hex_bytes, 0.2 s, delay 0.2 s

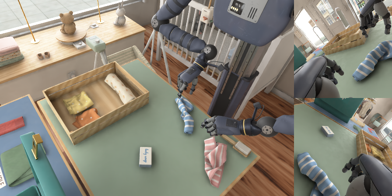R 212 704 703, -5 98 -17, -85 -13 -50, 39, tips 15 10 125, 15 84 126, 6 44 75, -10 40 66, -21 39 60. L 294 718 505, -32 92 21, 90 37 -24, 36, tips 15 -12 124, 15 -82 125, 6 -44 75, -10 -40 66, -21 -39 59. Base. Camera 1604, 2 72 69, 100 -3 0

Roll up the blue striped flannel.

7D78078438358438ADB198008317F98007D87FA8038067E48008007F47FF8007F387F74985571B83770D9F8800800800800800800800800800800800800800800800800800800
